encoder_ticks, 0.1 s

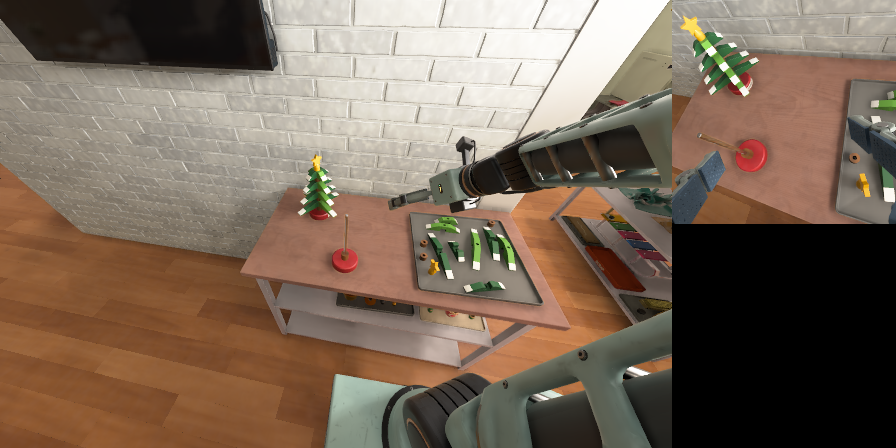R joints -27 -6 -40 128 46 35 107, 490 8 307, 55 34 -76, 45 -89 -7, 138. Torso joints 308. Base. Camera 0 147 687, 70 11 -71, 15 -99 0
1746,1982,1589,3504,2566,2450,3263,138,308,0,0,2048

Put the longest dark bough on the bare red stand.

1749,1987,1580,3502,2575,2457,3247,138,308,0,0,2048
